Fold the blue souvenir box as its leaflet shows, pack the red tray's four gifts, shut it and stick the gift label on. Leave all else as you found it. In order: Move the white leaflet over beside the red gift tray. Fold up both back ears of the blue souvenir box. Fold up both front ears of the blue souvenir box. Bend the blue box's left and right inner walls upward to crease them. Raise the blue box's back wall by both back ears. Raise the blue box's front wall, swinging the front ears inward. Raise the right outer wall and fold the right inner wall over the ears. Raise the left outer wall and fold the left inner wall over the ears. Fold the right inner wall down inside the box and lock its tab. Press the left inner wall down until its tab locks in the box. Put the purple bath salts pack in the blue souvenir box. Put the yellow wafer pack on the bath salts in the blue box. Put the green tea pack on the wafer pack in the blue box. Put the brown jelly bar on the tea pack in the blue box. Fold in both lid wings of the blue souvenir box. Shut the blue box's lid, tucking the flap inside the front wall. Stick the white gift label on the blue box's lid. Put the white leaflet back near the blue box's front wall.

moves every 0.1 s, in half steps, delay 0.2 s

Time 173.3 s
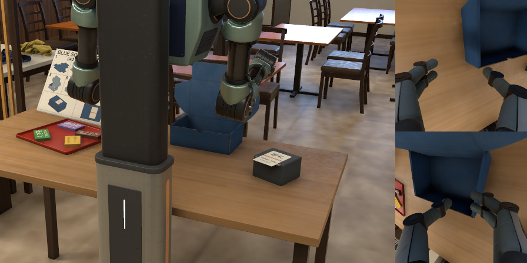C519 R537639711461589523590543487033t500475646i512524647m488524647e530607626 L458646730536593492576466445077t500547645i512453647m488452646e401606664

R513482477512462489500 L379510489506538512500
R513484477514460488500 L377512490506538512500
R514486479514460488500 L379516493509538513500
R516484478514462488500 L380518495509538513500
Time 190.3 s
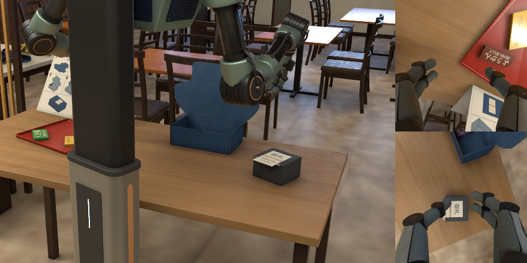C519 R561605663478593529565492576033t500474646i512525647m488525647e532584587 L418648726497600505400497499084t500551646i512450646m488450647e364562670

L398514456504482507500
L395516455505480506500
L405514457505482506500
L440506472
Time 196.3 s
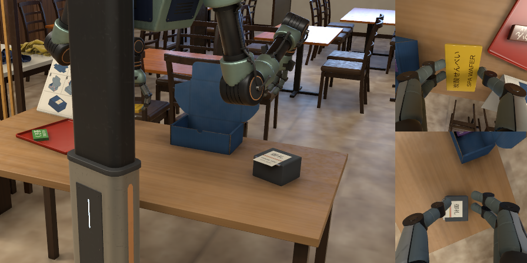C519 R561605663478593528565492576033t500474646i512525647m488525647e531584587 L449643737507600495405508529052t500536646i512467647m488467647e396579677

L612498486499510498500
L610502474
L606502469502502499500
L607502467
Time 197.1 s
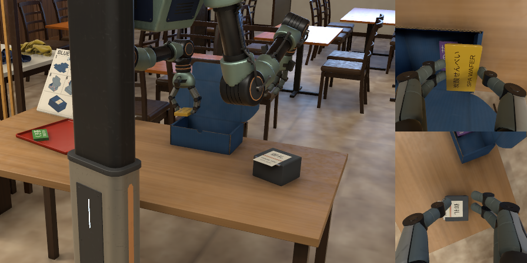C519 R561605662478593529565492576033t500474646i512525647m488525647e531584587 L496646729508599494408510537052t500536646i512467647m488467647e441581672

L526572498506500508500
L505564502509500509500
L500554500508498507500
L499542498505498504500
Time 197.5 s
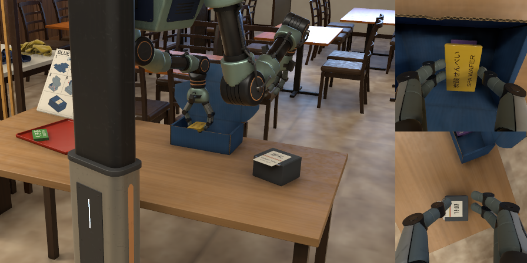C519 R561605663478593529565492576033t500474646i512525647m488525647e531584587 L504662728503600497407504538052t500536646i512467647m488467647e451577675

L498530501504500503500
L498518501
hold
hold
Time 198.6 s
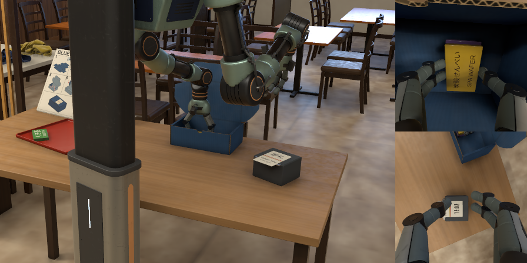C519 R561605663478593529565492576033t500474646i512525647m488525647e531584587 L505669728500600500407500537055t500538646i512466646m488466647e454575678

Lt500508500i500491500m500491500
Lt500512500i500487500m500487500
Lt500509500
hold
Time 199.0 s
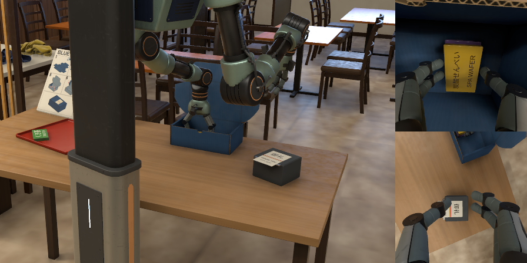C519 R561605663478593529565492576033t500474646i512525647m488525647e531584587 L504669728500600500407500537075t500548646i512456647m488456647e454575678

Lt500501500
hold
hold
L497488499
L497470499499500498500
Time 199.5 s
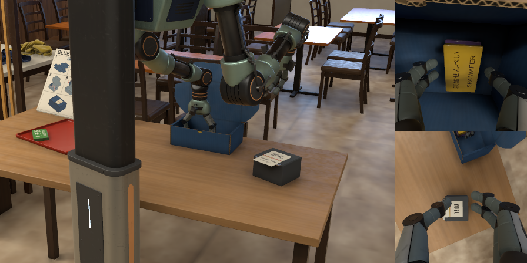C519 R561605663478593529565492576033t500474646i512525647m488525647e531584587 L504669728500600500407500537081t500550646i512452646m488452647e454575678

L496452497495500496500
L493434495491500491500
L481422499489500488500
L462422502491500487500
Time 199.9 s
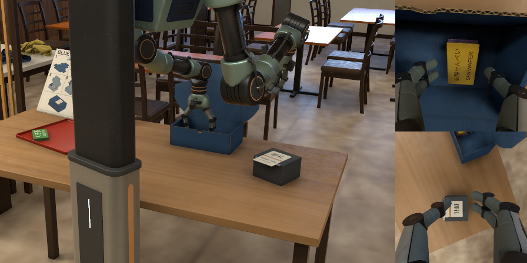C519 R561605663478593529565492576033t500474646i512525647m488525647e531584587 L504660728504600497407505537081t500550646i512452646m488452647e450578674

L438438510493500490500
L409466520
L392482527498498501500
L385486531501494502500
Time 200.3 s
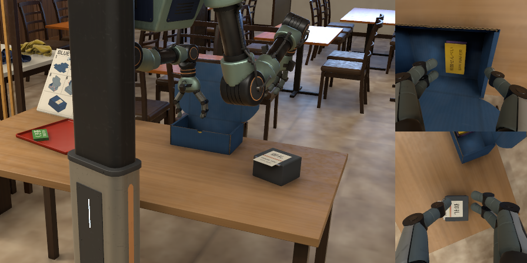C519 R561605662478593529565492576033t500474646i512525647m488525647e531584587 L492647730511599492408513537081t500550646i512452646m488452647e436582673

L387486530501490502500
L390486526502486504500
L387488521503482505500
L388492514505480506500
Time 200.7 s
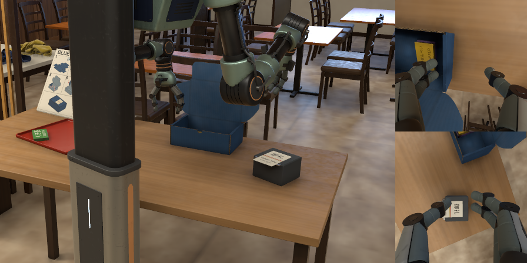C519 R561605663478593529565492576033t500474646i512525647m488525647e531584587 L464644738509599494405510529081t500550646i512452646m488452647e414583677

L386498506505480506500
L387504496505482504500
L383508489503482505500
L384510486503480505500
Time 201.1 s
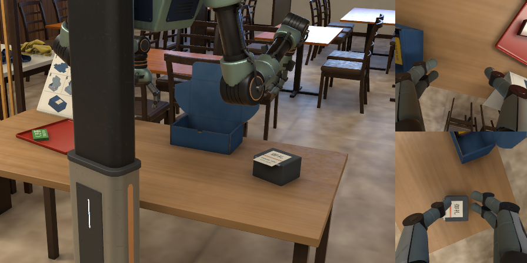C519 R561605663478593529565492576033t500474646i512525647m488525647e532584587 L442644739506600498402506516081t500550646i512452646m488452647e390576678

L389510486505480504500
L386510485505482506500
L388510484505482506500
L385510483503482505500
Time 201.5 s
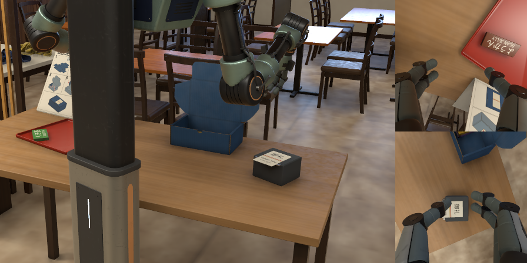C519 R561605663478593528565492576033t500474646i512525647m488525647e532584587 L417646737502600502400502502081t500550646i512452646m488452647e368562678

L386510485503482505500
L389510486505482504500
L385510483505480506500
L385510483505480506500
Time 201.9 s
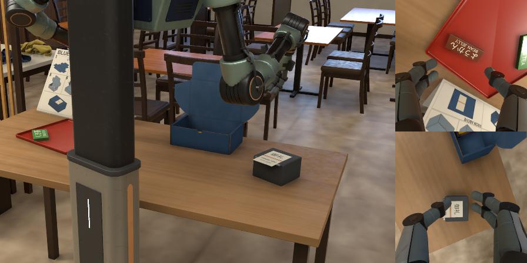C519 R561605663478593528565492576033t500474646i512525647m488525647e532584587 L392649734498600505401498488081t500550646i512452646m488452647e354542682

L386510485503480505500
L388508484503482505500
L389508486505482506500
L386510485505482506500
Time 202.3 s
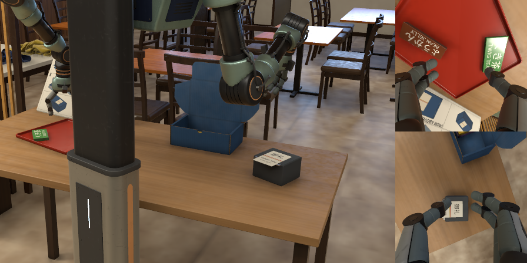C519 R561605663478593528565492576033t500474646i512525647m488525647e532584587 L367652731493600507404495474081t500550646i512452646m488452647e350529686

L412508487503486505500
L460502492
L491498496501498502500
hold
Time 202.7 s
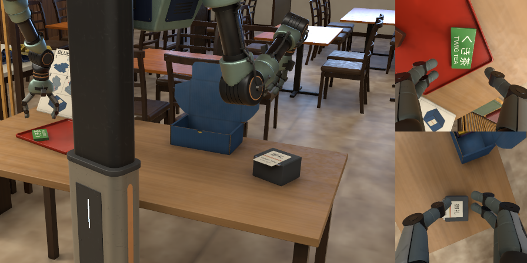C519 R560605663478593528565492576033t500474646i512525647m488525647e532584587 L349654730489599508407493464081t500550646i512452646m488452647e349527685

hold
L501520493495500496500t500494500i500505500m500505500
L499544489492500489500
L502554487491500487500i500505500m500505500
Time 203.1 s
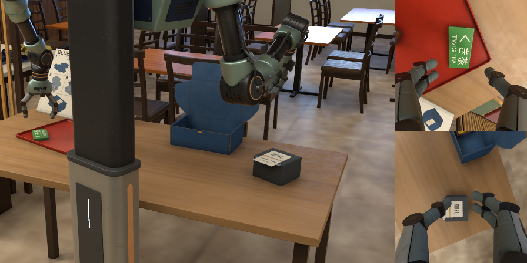C519 R561605663478593528565492576033t500474646i512525647m488525647e532584587 L349655730490599507407493464079t500549646i512452646m488452647e349530683

L502548487493502490500i500503500m500503500
L503538492496502493500t500499500
L503530496t500495500i500507500m500507500
L502526499498500496500t500499500i500501500m500501500
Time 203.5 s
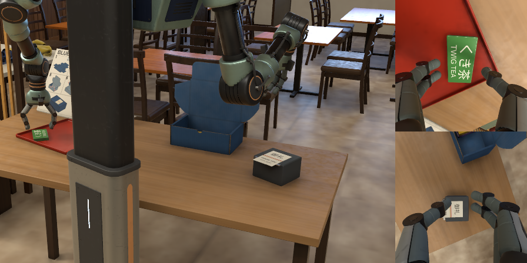C519 R560605663478593528565492576033t500474646i512525647m488525647e532584587 L349666727498600502407499465070t500544646i512457646m488457647e354546676

L499524498
L499516498
L499504498500500500500
Li500499500m500499500
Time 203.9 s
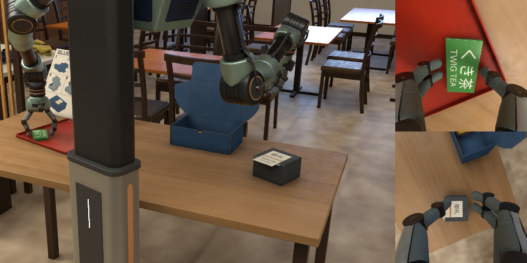C519 R561605663478593528565492576033t500474646i512525647m488525647e532584587 L350672728500600500407500465067t500543646i512459646m488459647e359553676

hold
Lt500496500i500504500m500504500
Lt500495500i500505500m500505500
Lt500495500i500505500m500505500
Lt500495500i500505500m500505500
Lt500495500i500505500m500505500
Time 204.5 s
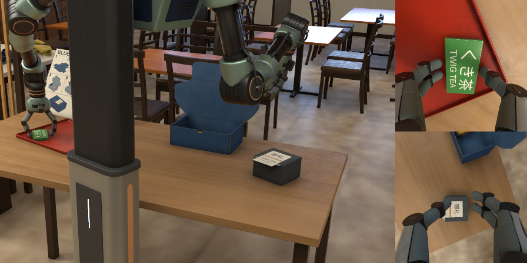C519 R561605663478593528565492576033t500474646i512525647m488525647e532584587 L350672728500600500407500464061t500539646i512462646m488462647e359553676

Lt500495500i500505500m500505500
Lt500499500i500505500m500501500
Lt500497499i500502500m500502500
Lt500493498i500504499m500504499
Lt500489498i500505499m500507499
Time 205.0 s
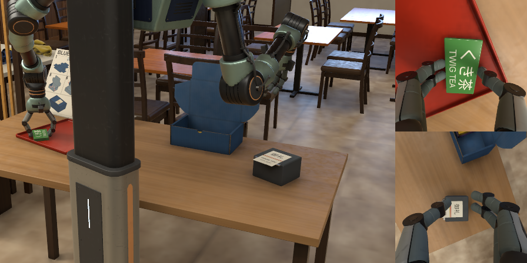C519 R561605663478593528565492576033t500474646i512525647m488525647e532584587 L350672728500600500407500464053t500536646i512466647m488466647e359553676

Li500506499
Li500507499m500508499
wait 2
L501494497
L499478498502500504500
L499456498504500507500
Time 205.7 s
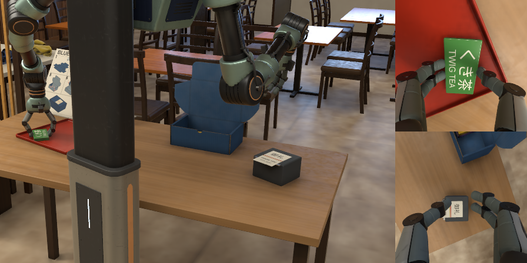C519 R561605663478593528565492576033t500474646i512525647m488525647e532584587 L350671728500600500407500464051t500534645i512466647m488466647e359553676

L501438497505504504500
L503428496504508503500
L518432500500510500500
L535440502499512498500
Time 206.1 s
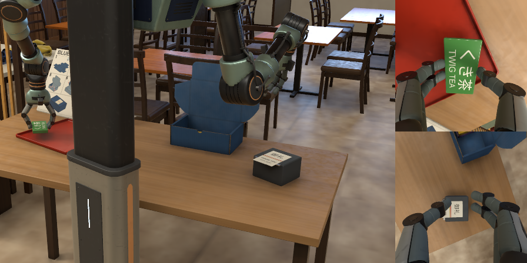C519 R561605663478593528565492576033t500474646i512525647m488525647e532584587 L349660728496600503406497467051t500534645i512466647m488466647e350537679

L545448504498514496500
L571462506498518496500
L599478509498520496500
L612486511497522495500
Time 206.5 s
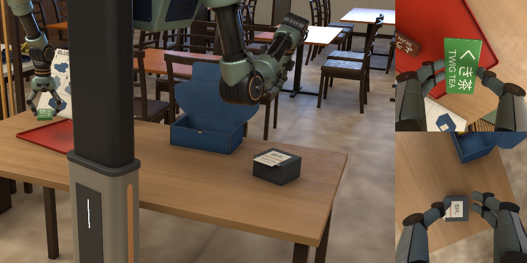C519 R561605663478593528565492576033t500474646i512525647m488525647e532584587 L360649729498600502403499478051t500534645i512466647m488466647e352519695

L613488513497522495500
L610488512498522496500
L610490512498522496500
L613492513497522495500
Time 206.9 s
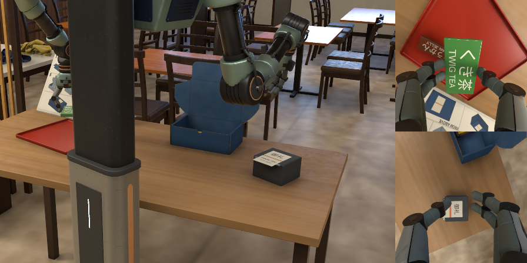C519 R561605663478593528565492576033t500474646i512525647m488525647e532584587 L384647732501600500400501494051t500534645i512466647m488466647e351529689

L613492513497520495500
L613490513500520496500
L610490512500522496500
L613490513498522496500
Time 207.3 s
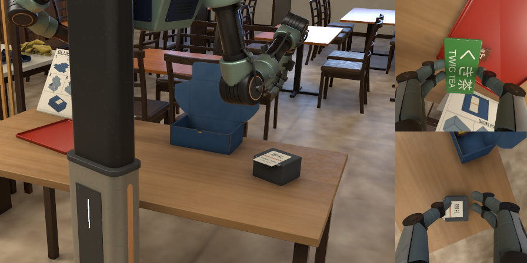C519 R561605663478593528565492576033t500474646i512525647m488525647e532584587 L409645735505600498401505510051t500534645i512466647m488466647e360552681

L613490513498522496500
L612490511498522496500
L609492510498520496500
L615492508498518496500
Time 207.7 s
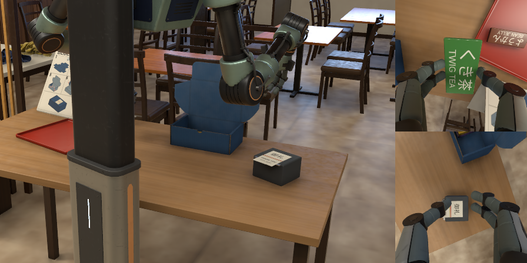C519 R561605663478593528565492576033t500474646i512525647m488525647e531584587 L437644739507600495405508529051t500534645i512466647m488466647e381572679

L612492502499514498500
L611496492502508499500
L607498480
R498498496 L610500472
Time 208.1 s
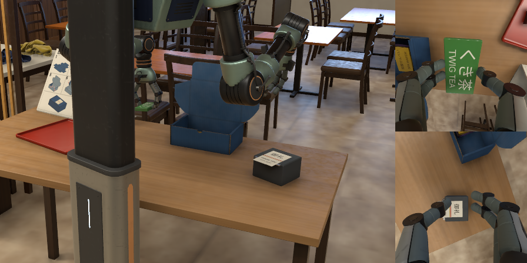C519 R561605663478593528565492576033t500474646i512525647m488525647e531584587 L459643739508600494407510537051t500534645i512466647m488466647e407581678

L608502468500500500500
L608504468
L606506469
L604518470
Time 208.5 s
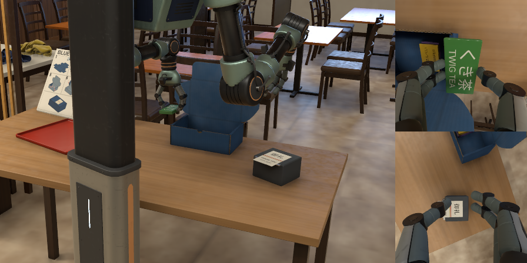C519 R561605663478593528565492576033t500474646i512525647m488525647e531584587 L486644732508600494408509537051t500534645i512466647m488466647e430583673

L593534476
L562556485504500503500
L534574496505500506500
L512572501508500507500
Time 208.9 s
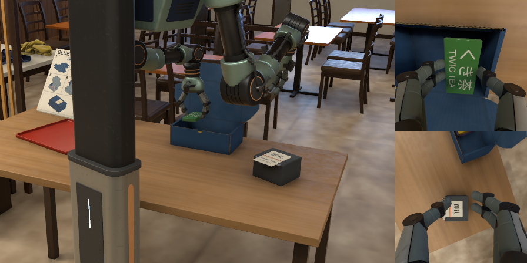C519 R561605663478593529565492576033t500474646i512525647m488525647e531584587 L503654728505600495407507537051t500534645i512466647m488466647e447579672

L501552502508500507500
L497536499505500506500
L498524501505500504500
L497514499
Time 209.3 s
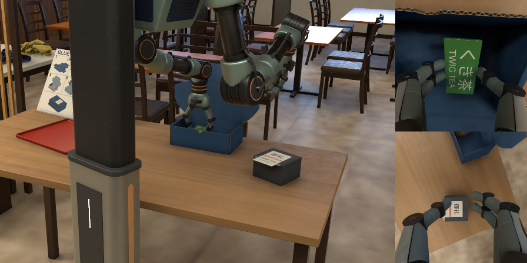C519 R561605663478593529565492576033t500474646i512525647m488525647e531584587 L504664728501600499407501537051t500534645i512466647m488466647e452576676

L499504498
hold
L496502497
Lt500493499i500506499m500506499
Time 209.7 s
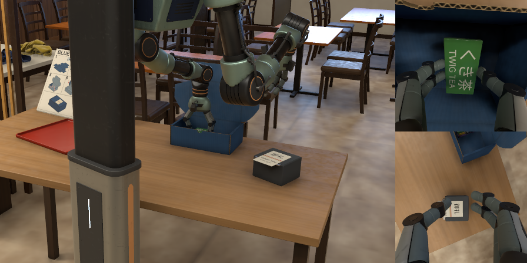C519 R561605662478593529565492576033t500474646i512525647m488525647e531584587 L505666728500600501407500537051t500535645i512467646m488466647e453575677

Lt500497500i500502500m500502500
Lt500501500i500499500m500499500
Lt500502500i500498500m500498500
Lt500503500i500497500m500497500
Lt500504500i500496500m500496500
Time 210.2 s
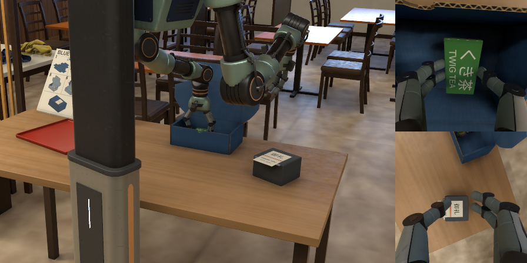C519 R561605663478593529565492576033t500474646i512525647m488525647e531584587 L505666728500600500407500537054t500536645i512465646m488465647e453575677

Lt500506500i500494500m500494500
hold
hold
Lt500501500
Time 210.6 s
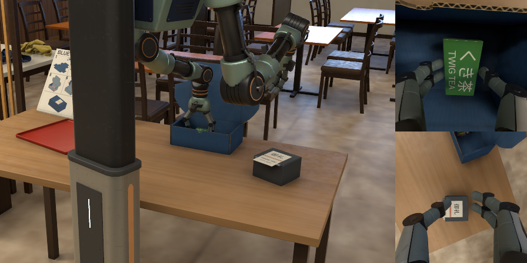C519 R561605663478593529565492576033t500474646i512525647m488525647e531584587 L504667728500600500407500537065t500542646i512460646m488460647e453576676

L497496499
L497482499499500498500
L497462499495500496500
L495442498494500492500
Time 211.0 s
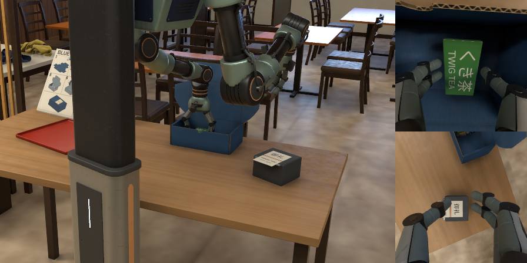C519 R561605663478593528565492576033t500474646i512525647m488525647e531584587 L504665728500600500407500537067t500543645i512459646m488459647e452576676

L487428496491500487500
L461430503491500487500
L434444512491498491500
L409462520495492494500
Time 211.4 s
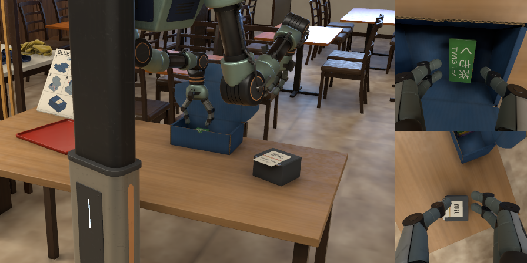C519 R561605662478593529565492576033t500474646i512525647m488525647e531584587 L501651728508600494408510537067t500543645i512459646m488459646e445580672

L394478526499484498500
L386484528502468504500
L386486528503452505500
L390488526505444506500
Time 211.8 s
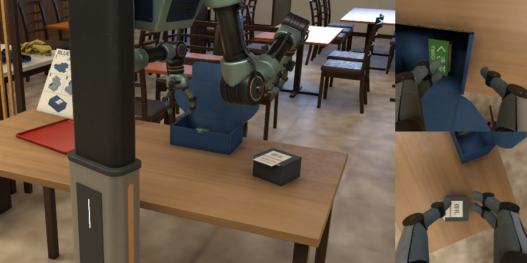C519 R561605663478593528565492576033t500474646i512525647m488525647e531584587 L479645734510599494404511524067t500543645i512459646m488459646e425584674

L386488524505440506500
L387496512504440507500
L383504500504440507500
L386512490505442506500
